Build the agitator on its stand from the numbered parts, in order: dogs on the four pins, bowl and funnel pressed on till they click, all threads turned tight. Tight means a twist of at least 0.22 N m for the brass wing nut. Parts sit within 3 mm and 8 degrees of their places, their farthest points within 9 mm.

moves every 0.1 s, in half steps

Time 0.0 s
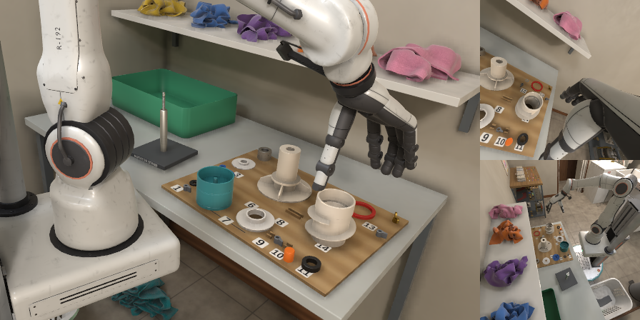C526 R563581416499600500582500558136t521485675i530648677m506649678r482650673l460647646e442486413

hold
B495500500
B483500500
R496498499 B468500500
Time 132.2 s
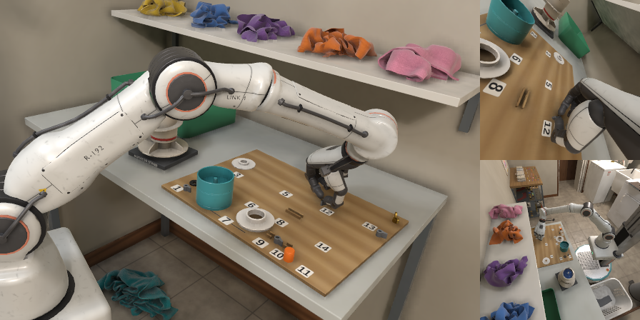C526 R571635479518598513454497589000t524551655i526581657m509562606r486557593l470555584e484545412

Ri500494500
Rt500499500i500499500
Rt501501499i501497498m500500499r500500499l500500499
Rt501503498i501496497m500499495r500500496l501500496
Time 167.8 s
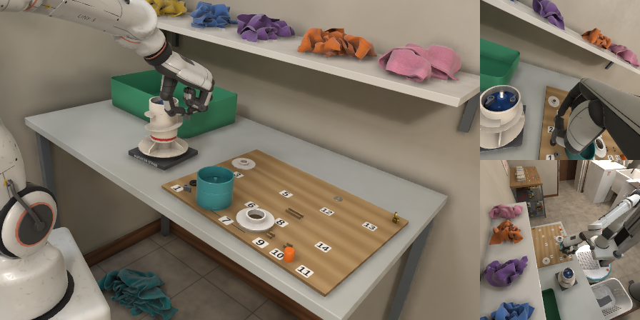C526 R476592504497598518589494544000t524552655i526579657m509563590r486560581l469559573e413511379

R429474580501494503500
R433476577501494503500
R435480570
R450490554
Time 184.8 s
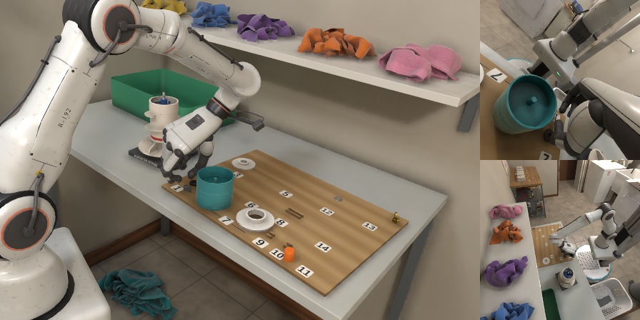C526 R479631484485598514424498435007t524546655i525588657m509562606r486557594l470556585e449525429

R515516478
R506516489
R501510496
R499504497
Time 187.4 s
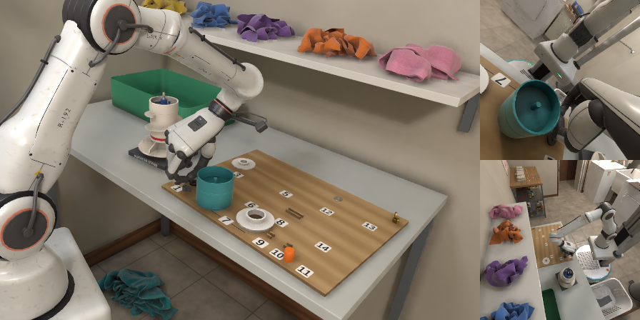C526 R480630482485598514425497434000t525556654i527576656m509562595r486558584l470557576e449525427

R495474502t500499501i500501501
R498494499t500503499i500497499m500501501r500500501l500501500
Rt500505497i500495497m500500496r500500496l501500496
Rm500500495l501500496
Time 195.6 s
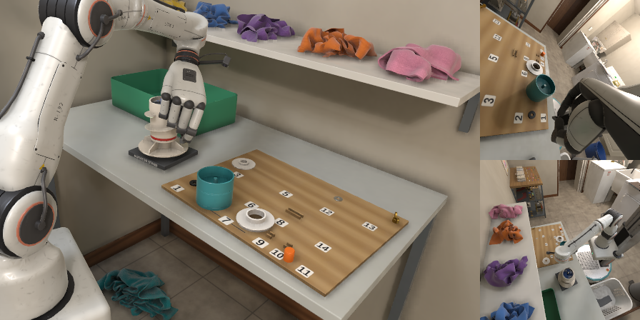C526 R476606496482598491527496404000t524551655i526580657m509564590r485561580l469559573e436526437

R492480521501462498500
R492480521503464499500
R492480522502464501500
R492482522500462500500
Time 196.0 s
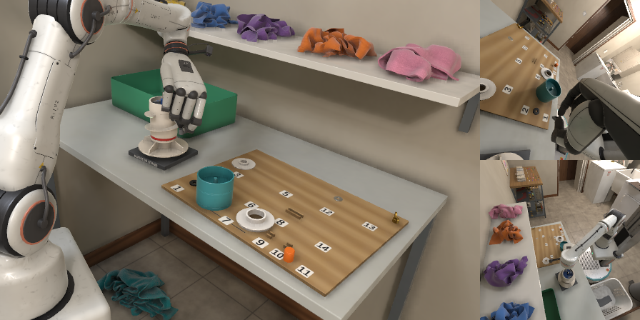C526 R474603501484598487553497415000t524551655i526580657m509564590r485561580l469559573e432524437

R492482522501464498500
R490482522503464499500
R490482522503464499500
R492482522503464499500
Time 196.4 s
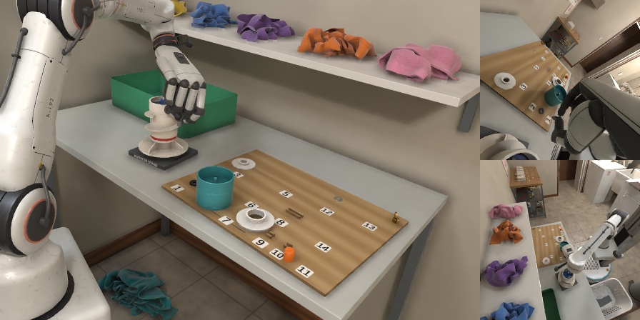C526 R473599506489598483575497434000t524551655i526580657m509564590r485561580l469559573e428523435

R492482522500462500500
R492482522500464500500t501505497
R492482522503464499500
R492482522503464499500
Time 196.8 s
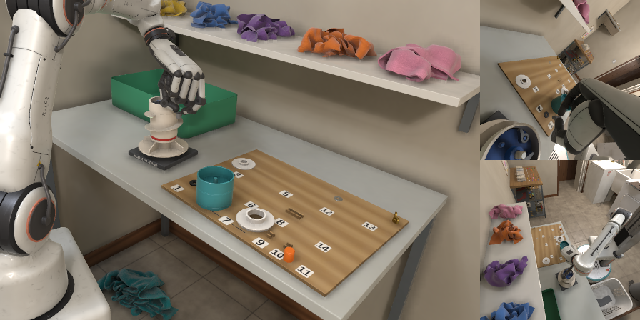C526 R471596511494598480589496454000t524551655i526580657m509564590r485561580l469559573e425521432

R490482522502464501500
R490482522502464501500
R492484522503462499500
R492484522503462499500
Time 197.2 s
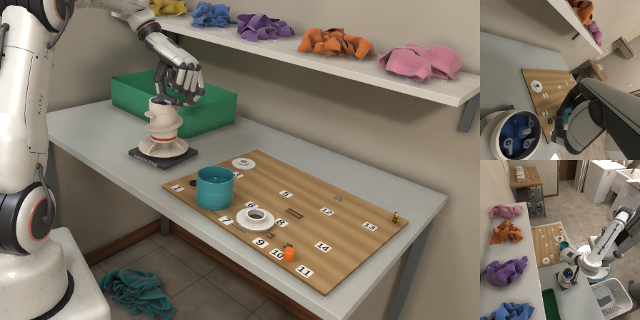C526 R470592517500598479599497484000t524551654i526580657m509564590r485561580l469559573e423519428

R490482522502464501500
R490482520502464501500
R492484521504464501500
R492484522504464501500
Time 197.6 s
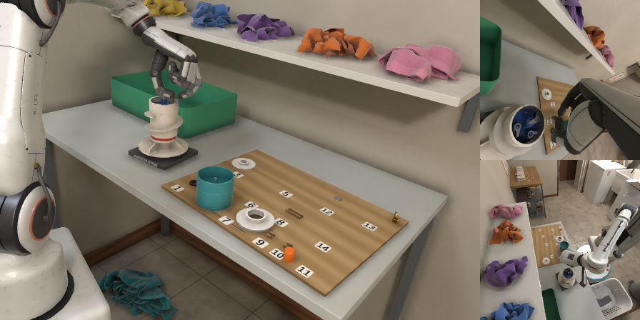C526 R468589523505598480599497513000t524551654i526580657m509564590r485561580l469559573e421517423

R492484522503464499500
R492484522503464499500
R492486522502464501500
R489486528502464501500
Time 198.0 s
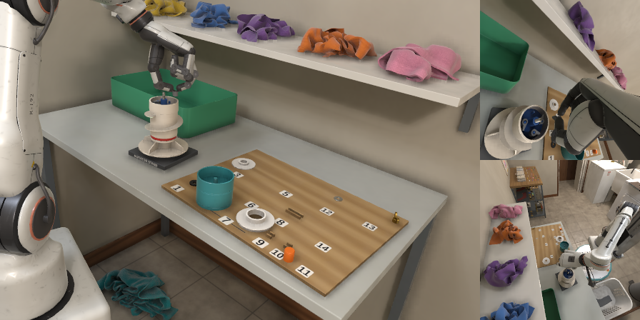C526 R466586528511598482592497540000t524551654i526580657m509564590r485561580l469559573e421515419

R487484536504466501500
R487492540504478501500
R490504537502490501500
R494512521
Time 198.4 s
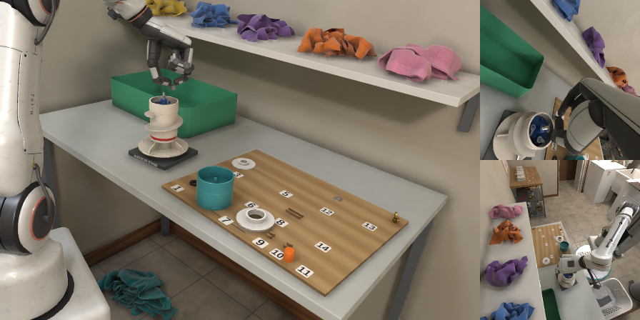C526 R464585537513598484583498555000t524551654i526580657m509564590r485561580l469559573e421516421

R498510506
R501506498
hold
hold
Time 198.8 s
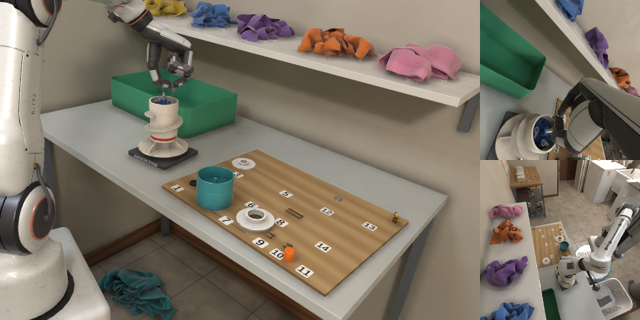C526 R463587538513598485583497556000t524551654i526580657m509564590r485561580l469559573e421516422

R501498496502500501500
hold
hold
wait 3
R498498499
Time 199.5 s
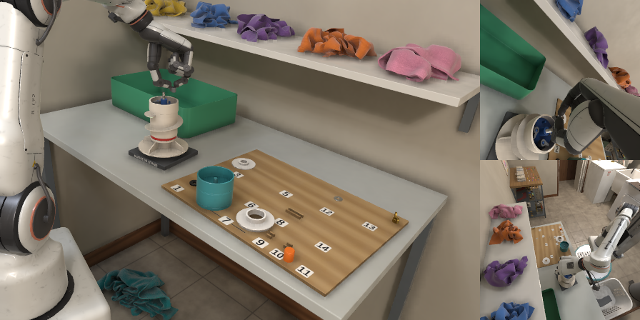C526 R464587538513598485583497556000t524551654i526580657m509564590r485561580l469559573e421516422

R496500500
R493502502
R490504503
R492504504
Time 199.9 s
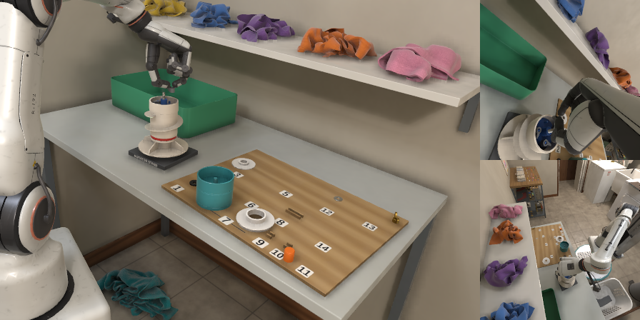C526 R462588539513598485583497556000t524551654i526580657m509564590r485561580l469559573e420516423

R493504502499500502500
R493504502
R493504502t502505498
R495506502
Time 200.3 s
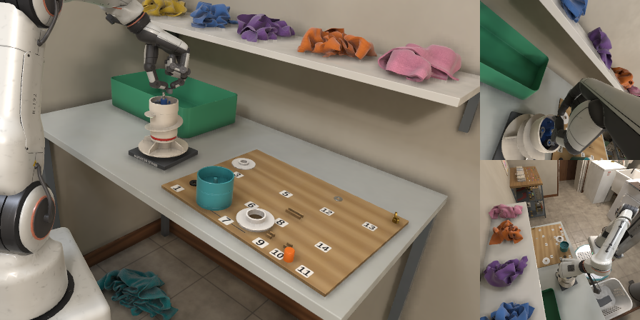C526 R461589540512598485583498556000t525551654i526580657m509564590r485561580l469559573e420517424

R496508500
R498508499
R499508497
R501508496
